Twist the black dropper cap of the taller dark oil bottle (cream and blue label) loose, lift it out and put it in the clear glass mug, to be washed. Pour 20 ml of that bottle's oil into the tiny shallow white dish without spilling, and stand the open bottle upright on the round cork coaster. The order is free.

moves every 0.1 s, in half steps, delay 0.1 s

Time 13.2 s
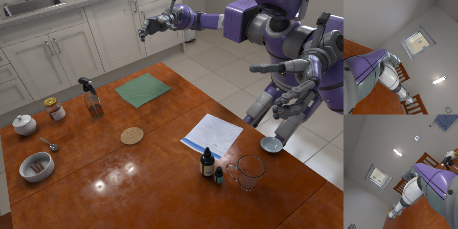C542 R481587460525499403403493475096t515488623i521606624m504606625r487607622e524624572 L542573347401502485485494599096t515512623i521394624m504394625r487393622e626630357

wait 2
Li501500500r500511501
Li502500500m501500500r500542494
Lm502500500r502564467
Li502500500r503552448
Lr503525455
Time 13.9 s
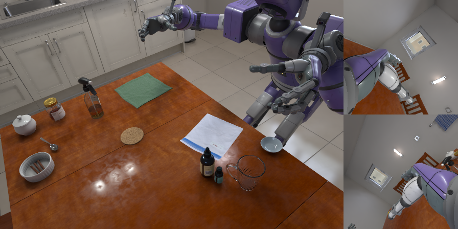C542 R481587460525499403403493475096t515488623i521606624m504606625r487607622e524624572 L542573347401502485485494599096t515512623i523395624m505394625r488448604e626630357

Lr501503475
Lr500500492
Li500502501r500500496
R494504500499500499500t500506501i500494501m500494500r500494500 Lt500494501i500509501m500506500
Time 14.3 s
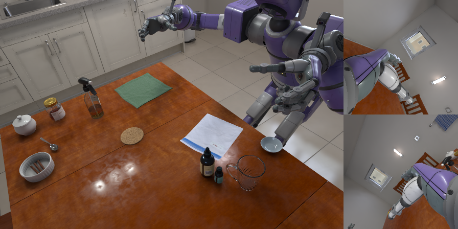C542 R481587460525499403403493475096t515488623i521606624m504606625r487607622e524624572 L542573347401502485485494599096t515512623i524395624m506394625r490460568e626630357

R487510499497502497500t500511501i500489501m500488500r500488500 Lt500489501i500514501m500512500
R474520496493504493500t500511501i500488501m500488500r500488500 Lt500488501i500512500m500512500
R460534491490506488500t500512500i500488500m500488500r500488500 Lt500487500i500510499m500512500
R447550484487506485500t500503500i500499500m500499500r500494500e485520481 Lt500487500i500511500m500512500
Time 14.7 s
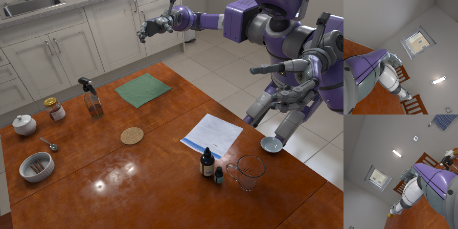C542 R477590459523494403403496477080t515499624i521594626m504595625r488595622e523624571 L542573347401502485485494599079t515501624i524409625m506406625r490460566e626630357

R439564475485506484500t500514501i500493501m500496500r500494500e478568459 Lt500487500i500512500m500512500
R441574457485504481500t500504500i500497500m500496500r500497500 Lt500488500i500506500m500512500
R452582440488502481500t500504500i500497500m500495500r500497500 Lt500496500i500505500m500505500
R471584425489498485500i500499499m500496500 Lt500497500i500503500m500505500
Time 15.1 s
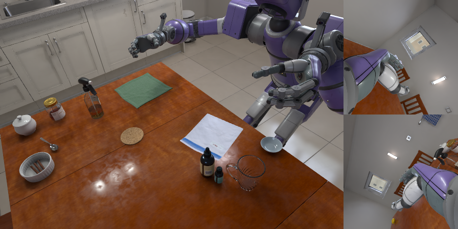C542 R464603452518481403402506481064t515509625i521587626m504589625r488588622e518640559 L542573347401502485485494599051t515486624i524420625m506420625r490460566e626630357

R486584414492494488500t500510500i500496500m500497500 Lt500501500i500501500m500501500
R501574409497492492500t501526496i500487499m500493499 Lt500491499i500504500m500506499r500500499
R515572403500488494500t500502500i500498500m500498500 Lt500499500i500501500m501501500
R527566402501486499500t500490500i500503500m500501500 Lt500494499i500504499m500504499
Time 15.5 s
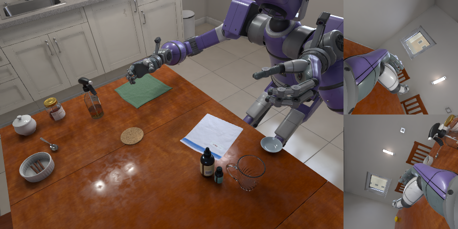C542 R463620433522475406404513475043t516523624i521579625m504583625r488587622e514652543 L542573347401502485485494599043t515482624i524424625m506424625r490460566e626630357

R535560405504484501500 Lt500502500i500499500m500499500
R544556407506482503500e488518435 Lr500500501
R550554410509482505500e508542423
R558556412509480508500e518550421
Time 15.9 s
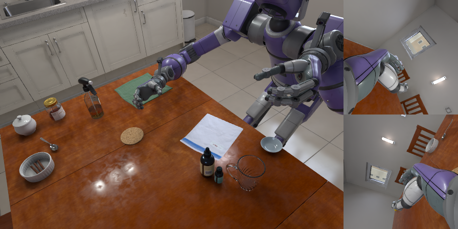C542 R472633413534477409408512463062t515508624i521585626m504586625r488587622e512657528 L542573347401502485485494599043t515482624i524424625m506424625r490460566e626630357

R561552418510478512500e518538427
R566550425511476515500
R568548432512476516500
R569552436514476518500
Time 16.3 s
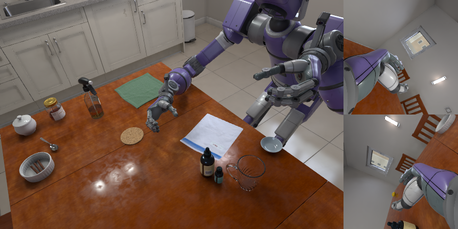C542 R486644395551488415415507448063t515508624i521585626m504586625r488587622e516664513 L542573347401502485485494599044t515483624i524424625m506424625r490460566e626630357

R564550445515476519500
R557546455515478519500
R545536468511482518500
R534528477508488512500
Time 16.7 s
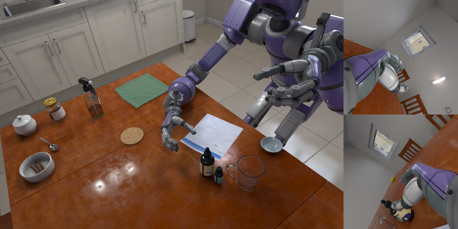C542 R500655385565504424424502435063t515508624i521585626m504586625r488587622e518665504 L542573347401502485485494599044t515483624i524424625m506424625r490460566e626630357

R521520486506492508500
R511512494
R503502497501498501500
R501500499
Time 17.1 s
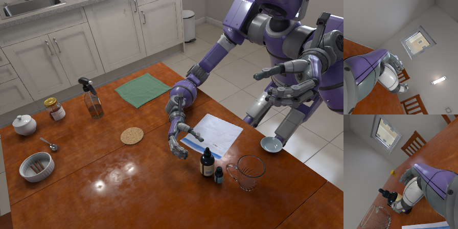C542 R505659382569510428428500431063t515508624i521585626m504586625r488587622e518665502 L542573347401502485485494599044t515483624i524424625m506424625r490460566e626630357

hold
R500500500
hold
R496502496503502500500
R492506490506506500500
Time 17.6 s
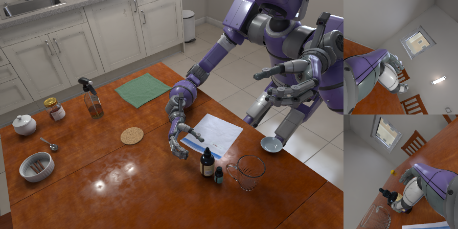C542 R505659382569510428428500431063t515508624i521585626m504586625r488587622e518664501 L542573347401502485485494599044t515483624i524424625m506424625r490460566e626630357

R489508485507510498500
R485510481508512500500e481480494
R478508477507516501500e474472493
R473504476506518500500e473468491
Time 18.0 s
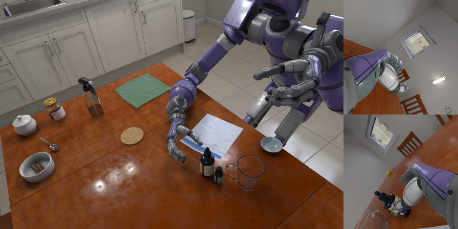C542 R502661378563514424423504436063t515508624i521585626m504586625r488587622e514660500 L542573347401502485485494599044t515483624i524424625m506424625r490460566e626631357

R472498477501518501500e473462491
R472492480499518504500e470458491
R474484484493514505500e469454493
R480478490487506505500e471454493
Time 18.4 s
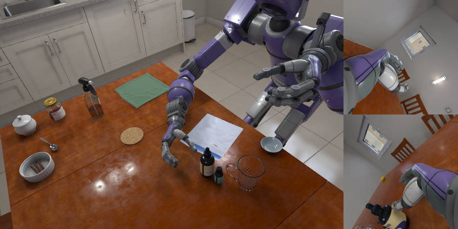C542 R495660373552516416415503447063t515508624i521585626m504586625r488587622e507651498 L542573347401502485485494599044t515483624i524424625m506424625r490460566e626631357

R488474495486500506500e473452494
R497476503487492505500e474452498
R506480511489484503500
R515488516492478500500e477450501
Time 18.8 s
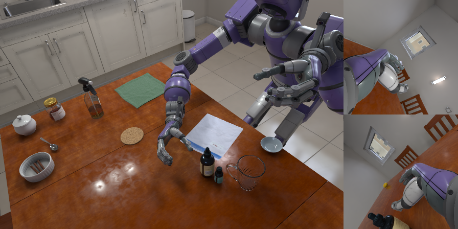C542 R493655373553509416416494446063t515508624i521585626m504586625r488587622e502641498 L542573347401502485485494599044t515483624i524424625m506424625r490460566e626630357

R518494522497476497500e482456502
R518502525503474497500e485460502
R517508526507474498500e486462501
R512512525508478497500e489468503
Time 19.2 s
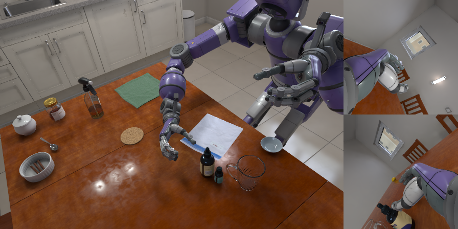C542 R497654378568508427427494432063t515508624i521585626m504586625r488587622e498632498 L542573347401502485485494599044t515483624i524424625m506424625r490460566e626631357

R508510524508482497500e492474503
R505508518508488497500e494480503
R503504508506494500500e497488500
Re499496499
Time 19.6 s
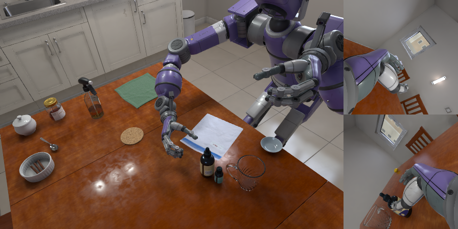C542 R499656383576510435435500424063t515508624i521585626m504586625r488587622e497628499 L542573347401502485485494599044t515483624i524424625m506424625r490460566e626630357

hold
hold
hold
R507504495
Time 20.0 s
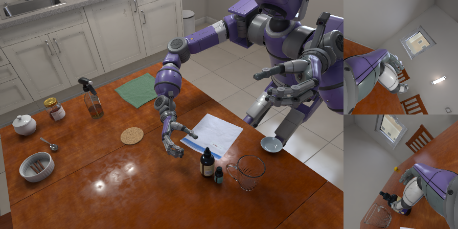C542 R500656383576511436436500424063t515508624i521585626m504586625r488587622e497628499 L542573347401502485485494599044t515483624i524424625m506424625r490460566e626631357

R512512490500502500500
R523522481500504500500e506514484
R533528473499506499500e510516477
R539530466e514522472
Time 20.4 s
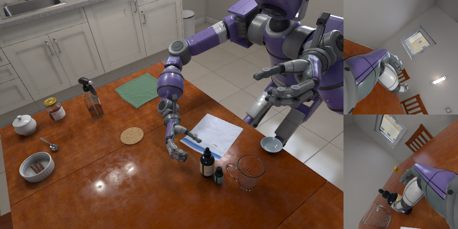C542 R504660379574510434434500425063t515508624i521585626m504586625r488587622e499631496 L542573347401502485485494599044t515483624i524424625m506424625r490460566e626630357

R545530463500504500500e517530472
R542522463
R541514464500502500500t500503500i500498500m500497500r500497500
R537508466500502500500t500505500i500496500m500495500r500495500
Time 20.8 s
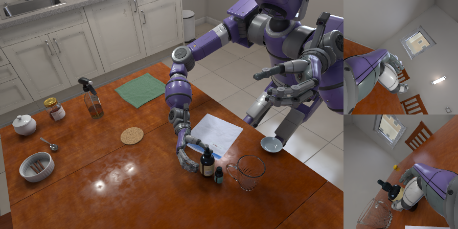C542 R514665370573510433432500426062t515508624i521585626m504585625r488586622e502637489 L542573347401502485485494599044t515483624i524424625m506424625r490460566e626630357

R531506472t500505500i500496500m500495500r500495500
R523502478t500505500i500495500m500495500r500495500
R516500485t500504500i500495500m500495500r500495500
R508500491t500504500i500495500m500495500r500495500
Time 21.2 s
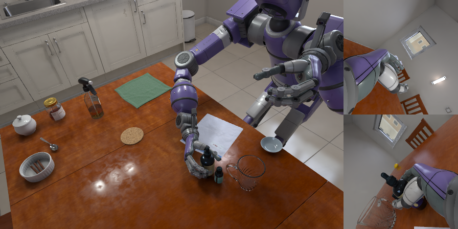C542 R519666365573510432432500427050t515514624i521579626m504579625r488580622e505640486 L542573347401502485485494599044t515483624i524424625m506424625r490460566e626630357

R503500497t500504500i500495500m500495500r500495500
Rt500504500i500494500m500495500r500495500
Rt500504500i500494500m500495500r500495500
Rt500504500i500494500m500495500r500495500
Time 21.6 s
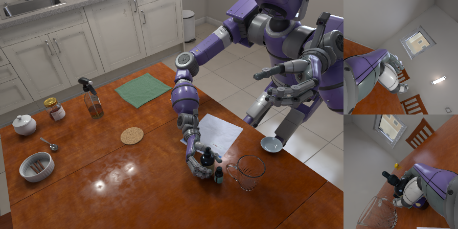C542 R519666365573510432432500427039t515519624i521572626m504573625r488574622e505640485 L542573347401502485485494599044t515483624i524424625m506424625r490460566e626630357

Rt500504500i500494500m500495500r500495500
Rt500504500i500494500m500495500r500495500
Rt500505500i500494500m500495500r500495500
Rt499500500i500494500m500495500r500495500
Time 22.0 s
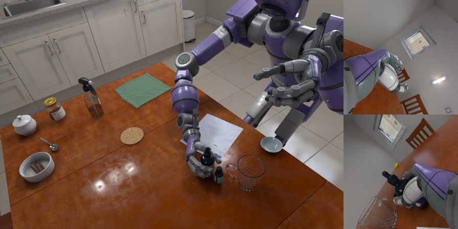C542 R520666365573510432432500427028t516523625i521565626m504566625r488568622e505640485 L542573347401502485485494599044t515483624i524424625m506424625r490460566e626630357

Ri500494500m500495500r500495500
Ri500499500m500495500r500495500
Rm500495500r500495500
Rm500495500r500494500
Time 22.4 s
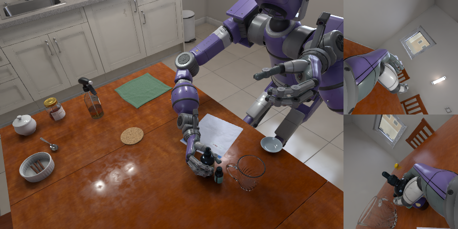C542 R519666365573510432432500427026t515521625i521563626m504560625r488562622e505640485 L542573347401502485485494599044t515483624i524424625m506424625r490460566e626630357

Rt500501500m500495500r500499500
Rm500495500
Rm500495500r500501499
Rm500495500
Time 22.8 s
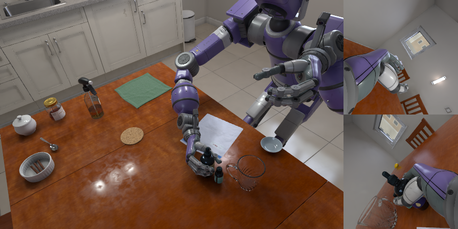C542 R519666365573510432432500427024t515521625i521563626m504555626r487562622e505640485 L542573347401502485485494599044t515483624i524424625m506424625r490460566e626630357

Rt501513498i500493498m500498499r500497499
Rt503530491i499484494m500494496r500496499
Rt505544482i499476490m501489493r501493498
Rt505542480i499475489m501487492r501492497
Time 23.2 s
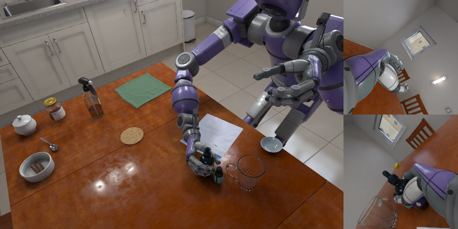C542 R520666365573510432432500427013t516529623i521560624m504553624r487561622e505640485 L542573347401502485485494599044t515483624i524424625m506424625r490460566e626630357

R500498500t504538483r501491497 L496506502496504496500
R499492501t503535485 L492514506491510492500
R494486503 L485528511482520487500
R490480505500498500500t503536484i500476489m500490495 L475538515475530480500
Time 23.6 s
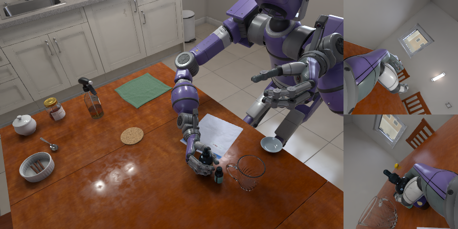C542 R519664365573510432432500427011t516530622i519559624m505551623r488558621e505639486 L540577349400507493493502600044t515483624i524424625m506424625r490460566e631632357

R486480509500496500500 L470546518469536475500
R479480514500494500500 L466552520465540470500
R473486518500490500500i497479491m500491496 L463554523465540470500
R467492521501488501500 L463554523465542470500
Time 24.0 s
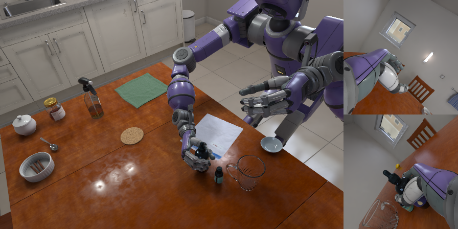C542 R515661368576510436435500424010t515530622i523557623m504551623r488558621e502632486 L533589354405529516523525594044t515483624i524424625m506424625r490460566e640631358

R468500520501488501500 L461554524463542469500
R474508517500490500500 L463552523463542469500
R481512512500494500500 L461554524463542469500
R488512508 L460554526465542470500
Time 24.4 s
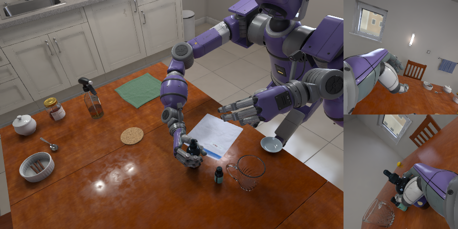C542 R509662372580510441441500419010t515530622i523558623m504551623r488558621e501628485 L525601360423555531557539572044t515483624i524424625m506424625r490460566e639627357

R493510505501498501500 L457556529463542469500
R497508503 L459554527463542469500
L460554529463542469500
L459554530462542471500
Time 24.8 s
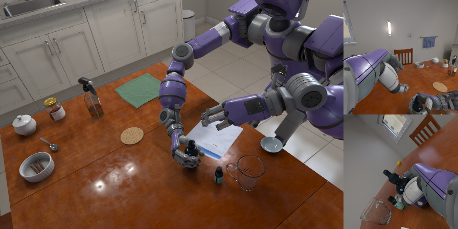C542 R508664373581511442442500419010t515530622i523558623m504551623r488558621e501629484 L517614366449579534584537539044t515483624i524424625m506424625r490460566e626627356

R500500500 L459556530462542471500
Rt505536484i497478491r501493497 L459556530463540469500
L458556532463542469500
L459554530463540472500
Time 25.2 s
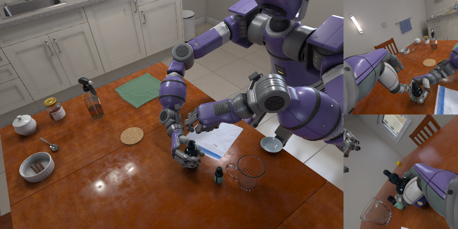C542 R508664373581511442441500419010t515530622i522559624m504551623r488557621e501629484 L509627372478595521598522501044t515483624i524424625m506424625r490460566e607625357

L464550527466536475500
L469544526471532476500
L477532519478522483500
L486520512487514491500
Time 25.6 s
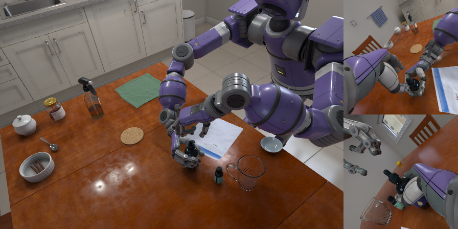C542 R508664373581511442441500419010t516530622i522559624m504551623r488557620e501629484 L503637377498600503597503475044t515483624i524424625m506424625r490460566e593622362

Rt504536484i498476489 L496510504493506496500
hold
L499500501500500500500
hold
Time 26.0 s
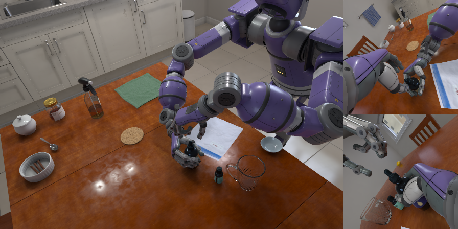C542 R508664373581511442441500419009t516530622i520559623m504551623r488557620e501629484 L503638377500600499596500472044t515483624i524424625m506424625r490460566e592621363

hold
R500500500499500501500
R499508501
R500516503496500502500
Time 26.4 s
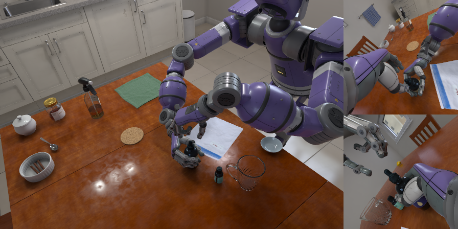C542 R508664373581511442441499419009t516530622i520559623m504551623r488557620e502630484 L503638377500600500596500472044t515483624i524424625m506424625r490460566e592621363

R502520504494500503500
R500520503t503536485i500477491
R500522503
R499524501501502501500
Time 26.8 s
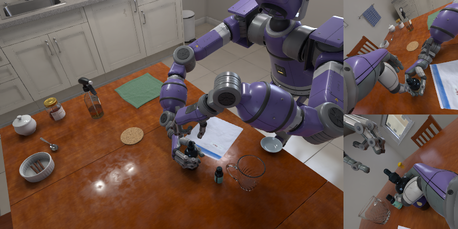C542 R508666373581510441442495419010t517530622i520559624m504550623r488556620e503632484 L503638377500600500596500472044t515483624i524424625m506424625r490460566e592621363

hold
Rt503538482i499477490r500497499
hold
hold
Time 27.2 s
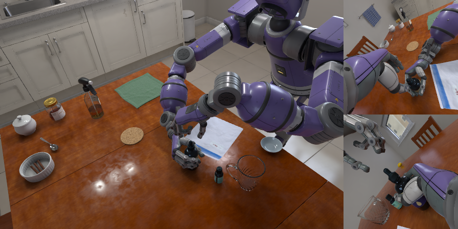C542 R508666373580510441441494419008t520531622i524559624m504550622r488556620e503633484 L503638377500600500596500472044t515483624i524424625m506424625r490460566e592621363

hold
hold
hold
R499520501t500536484 L499508499t500498500i500501500r500500499
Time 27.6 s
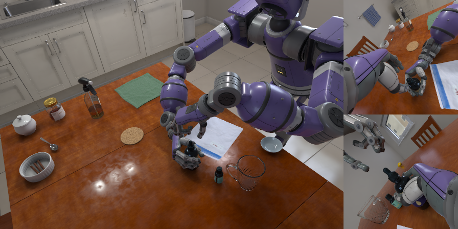C542 R508666374580510441441495419008t520531621i524559624m504550622r488556620e503633484 L503638377500600500596500472044t515483624i524424625m506424625r490460566e592621363

L499516499t500493500i500504500m500503500r500500498
L497530497t500498500i500501500m500501500r500500499
R499522499 L496542499t500492499i500504499m500504499r500500499
L496546499t500501500i500501500m500499500r500500501
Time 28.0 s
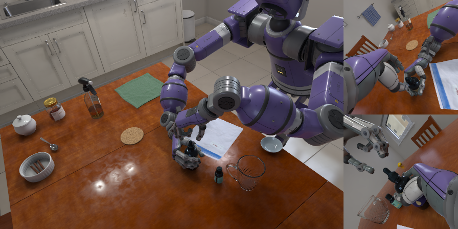C542 R508667373580510441441495419008t520531622i525559624m504550622r488556620e503633484 L503644378500600500596500472037t515478624i524426625m506426625r490460565e593624363

L497546497t500492499i499505500m500504500r500500499e510514498
L497542497t500501501i500501501m500501501r500500501
L497534497t500499500i500501500m500501500
L497522497t501489498i500506499m500506499r500500499
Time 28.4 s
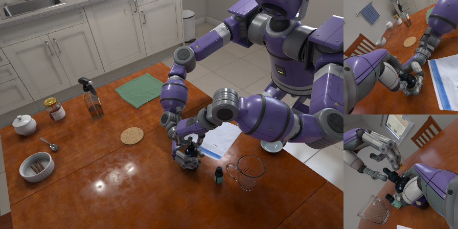C542 R508667373580510441441495419008t521531622i525559624m504550622r488556620e503633484 L502652378500600500596500472032t515475624i523429626m506428625r490460566e594628363

L498512496t500497500i500505500m500504500r500500501
L499506499t500498501m500504501
Lt499505501i500503501m500503501r500500501
Li500505500m500504500
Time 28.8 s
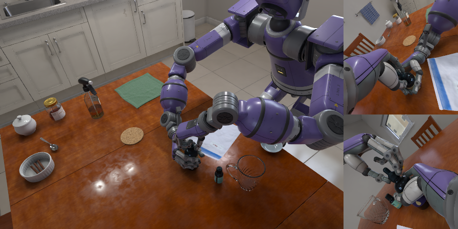C542 R508667373580510441441495419008t521531622i525558623m504550622r488556620e503633484 L502653378500600500596500472025t515473624i523434626m506433625r490460566e595628363

Li500506500m500505500
Lt500502500i500506500m500505500
Li500501500m500505500
Lm500505500
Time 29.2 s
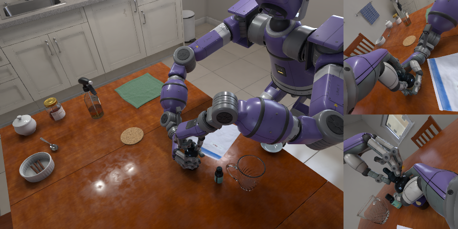C542 R508667373580510441441495419008t521531622i525558623m504550622r488556620e503633484 L502653378500600500596500472023t515476624i524439626m506439625r490460566e595628363

Lm500505500
Lt501493499i499506499m500503499
Lt502480495i498512496m500508495r500500498
L500504497t503469489i497517493m499513492r500500497
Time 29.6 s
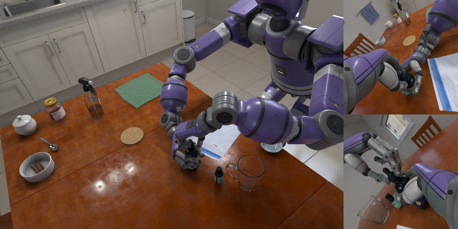C542 R508667373580510441441495419008t521531622i525558623m504550622r488556620e503633484 L502653378500600500596500472018t515473624i523440626m506441625r490460566e595628363

Lt503468488i497518493m499514492
Lt502477492i498514495m500510495r500500497
Lt502480493m501508496r500500497
hold
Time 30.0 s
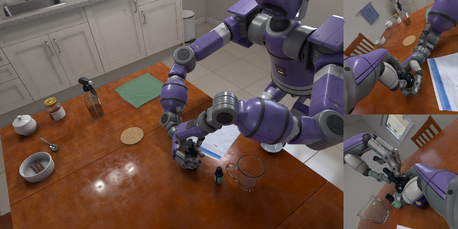C542 R508667373580510441441495419008t521531622i525558623m504550622r488556620e503633484 L502654378500600500596500472016t515471624i524440626m506442624r490460562e595628363

Lr500500497
L499502499501494499500t502478493m499510496
L499502499501486499500t502475492i497516494m499511495r500499497
L500502500500480500500t502478493i497515495m499510496
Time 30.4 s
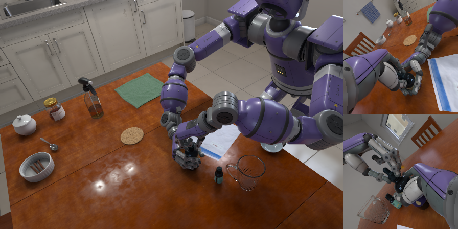C542 R508667373580510441441495419008t521531622i525558623m504550622r488556620e503633484 L502654378500600500597500477016t515471624i524440626m506442625r490460559e595628363

L501502499500476500500t502480494i498514495m500509496r500499498
L501502499500474500500t504480494r500499498
L499502499500472500500t505477492i497515494m500512494
L499502499500472500500t507474490i496516493m499514493r499499499
